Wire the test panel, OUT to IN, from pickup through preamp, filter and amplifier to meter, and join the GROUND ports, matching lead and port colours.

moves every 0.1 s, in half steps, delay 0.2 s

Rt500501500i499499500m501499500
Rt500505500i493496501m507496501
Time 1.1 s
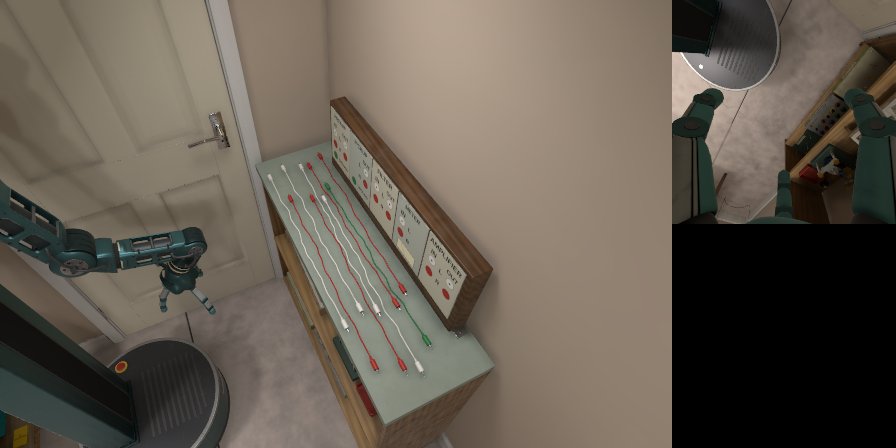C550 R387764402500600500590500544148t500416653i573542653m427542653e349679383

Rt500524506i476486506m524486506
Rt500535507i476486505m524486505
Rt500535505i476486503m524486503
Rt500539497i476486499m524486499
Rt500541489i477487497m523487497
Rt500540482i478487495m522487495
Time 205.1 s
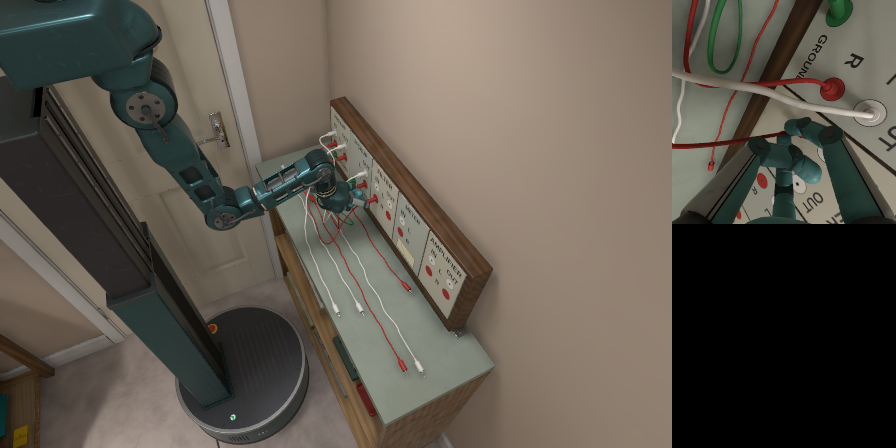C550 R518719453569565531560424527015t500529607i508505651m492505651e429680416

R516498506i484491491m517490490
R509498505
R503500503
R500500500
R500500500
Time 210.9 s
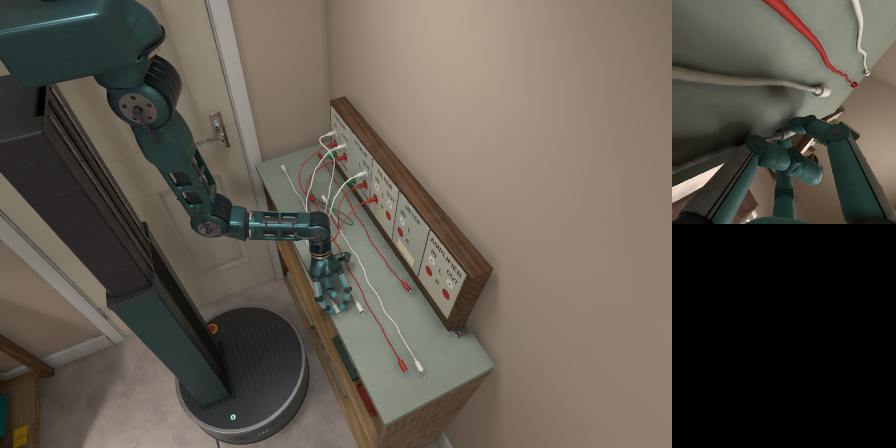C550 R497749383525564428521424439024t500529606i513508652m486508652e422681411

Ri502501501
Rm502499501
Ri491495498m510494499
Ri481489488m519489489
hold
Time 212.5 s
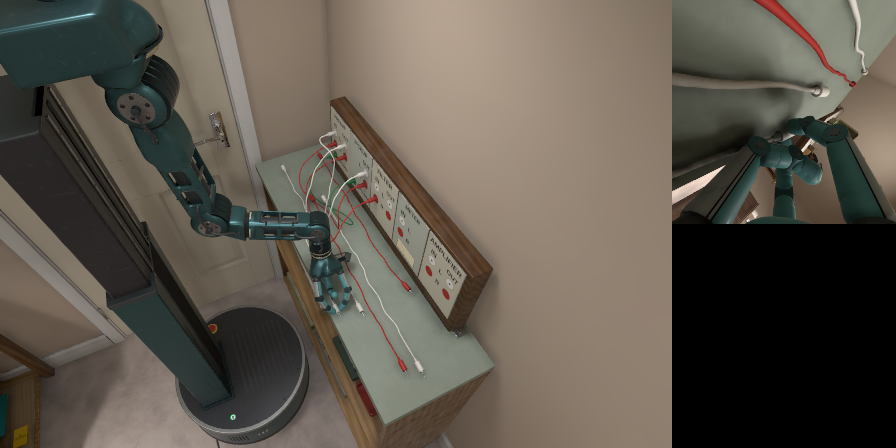C550 R497749383525564427520423440021t500529606i511506651m487508652e423681411

R496498500
R496488500
R496480502
R498482501
hold
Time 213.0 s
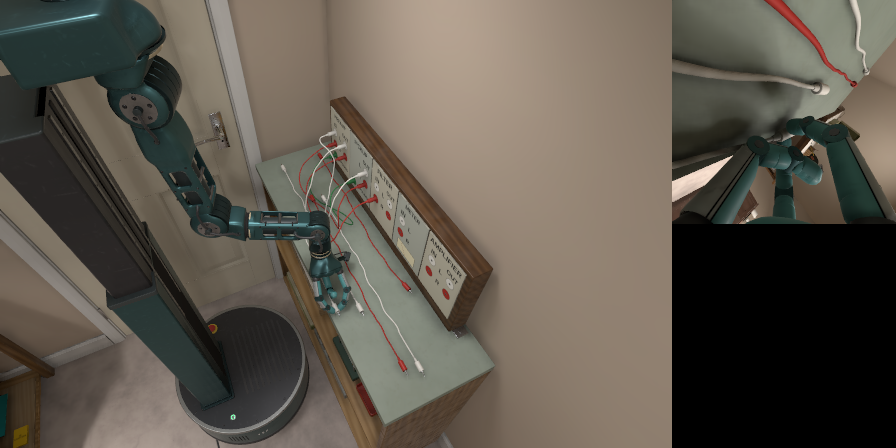C550 R497748383525565428521424439021t500529606i511506650m487507652e422682411

R502500499
hold
R501498502
R499480507500498500500
R499460518500492500500
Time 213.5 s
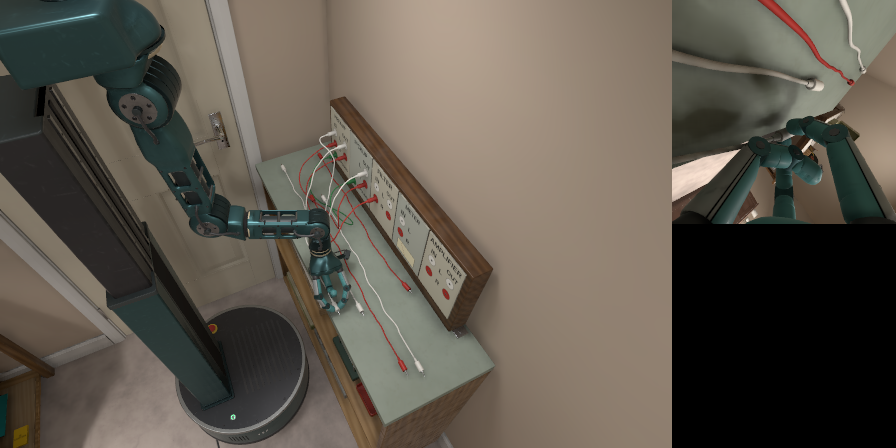C550 R497746383525565428521424438021t500529606i511506650m487507652e422682411

R502446539499478503500
R506444557497462503500
R512448571495450504500
R515454577495444504500
R517456578495440504500
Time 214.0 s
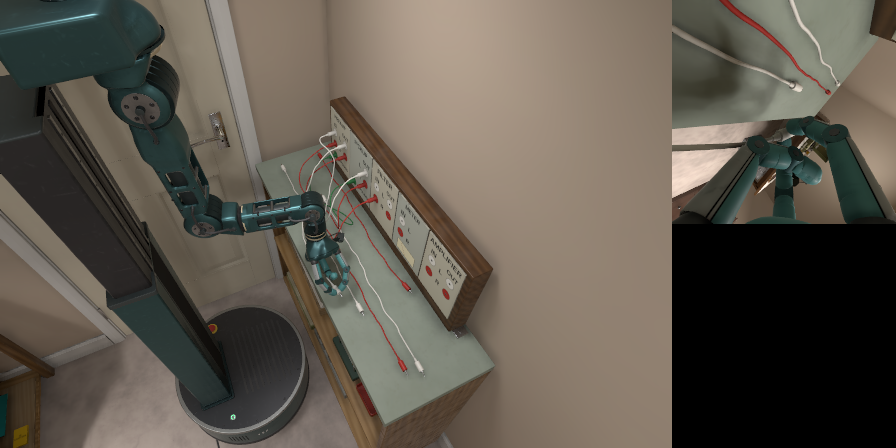C550 R498734394540565435537424447021t500529606i511506650m487507652e416682411

R516458579495440504500
R517458578495440504500
R519456577495440504500
R519456577495440502500
R519456577495442502500
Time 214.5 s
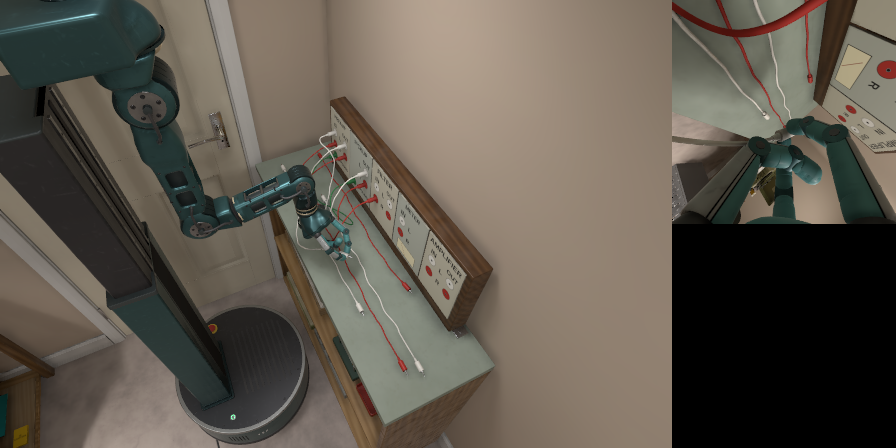C550 R503722415566565462561424477021t500529606i511506650m487507652e415682411

R520458574495442502500
R521458576494440501500
R521458576494440501500
R523460575493440499500
R528466573495446498500
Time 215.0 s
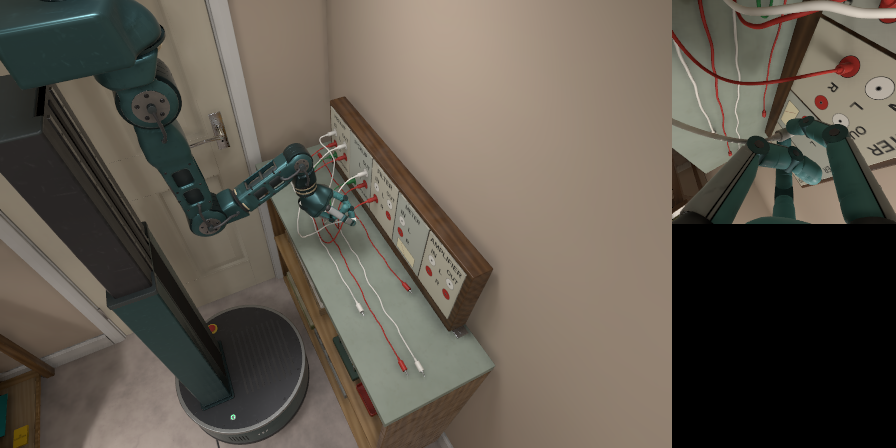C550 R508712434576564493565425511021t500529606i511506650m487507652e418682412

R533474568496454500500
R537488553497470499500
R537500534498484501500
R522504514500494500500
hold
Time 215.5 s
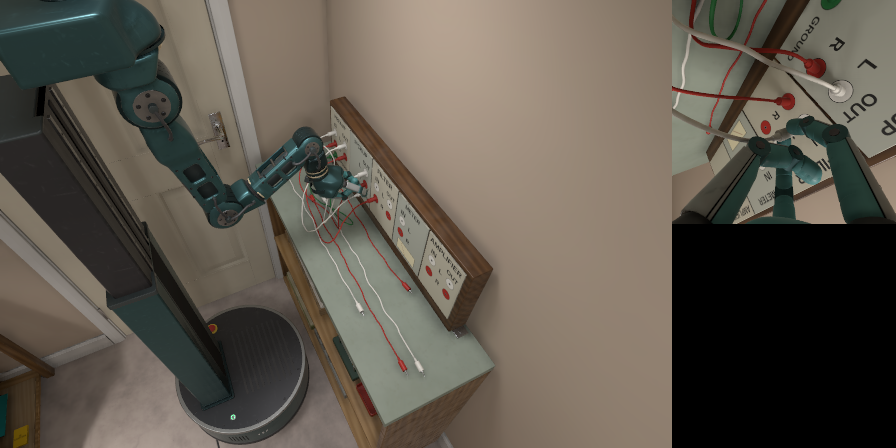C550 R516706451574564520555425538021t500529606i511506650m487507652e428681418

R499500498
hold
R500500500
hold
hold
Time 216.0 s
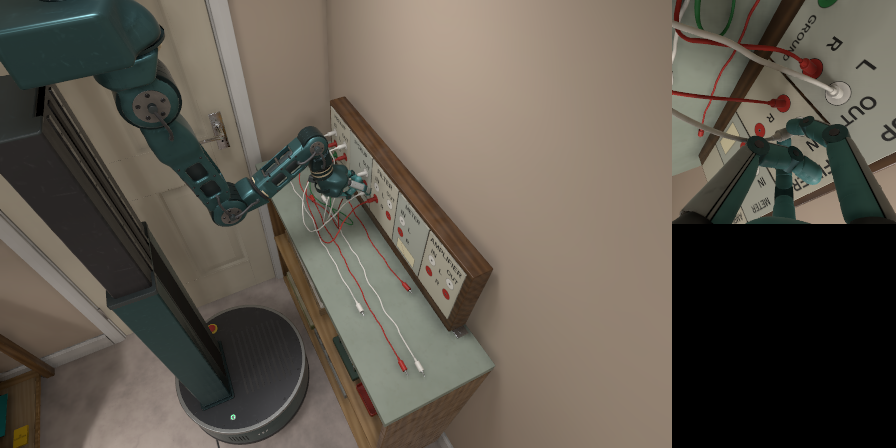C550 R518706452574564521554425539021t500529606i511506650m487507652e430680419

hold
R503500503502504495500
R507502506503508492500
R510502507
R511502506501502497500
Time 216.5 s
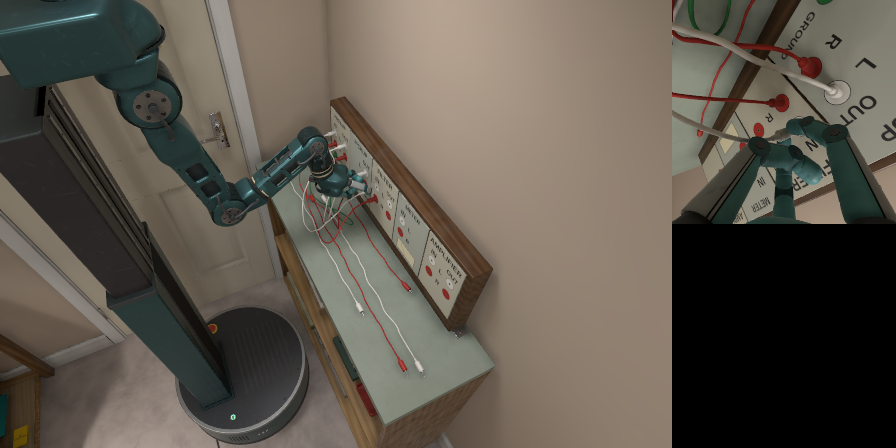C550 R519706453576562520553423536021t500529606i511506650m487507652e430680419

R511500506
R508500503
R507498501
R505498502
hold
